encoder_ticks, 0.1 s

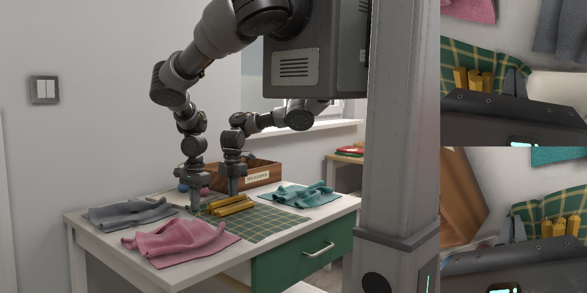R joints 46 7 -45 48 -78 -54 16, 551 -138 20, 0 0 -100, -100 -3 0, 7. L joints 69 -1 -113 56 -60 -6 61, 531 58 20, 0 0 -100, 100 2 0, 2. Torso joints 868. Base. Camera -420 796 410, 74 -66 -15, -67 -74 0
2575,2127,1533,2596,1157,1433,2226,7,2830,2037,763,2682,1367,1980,2739,2,868,0,0,2048

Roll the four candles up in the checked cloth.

2575,2128,1538,2606,1137,1429,2243,5,2835,2040,768,2693,1360,1978,2745,0,868,0,0,2048
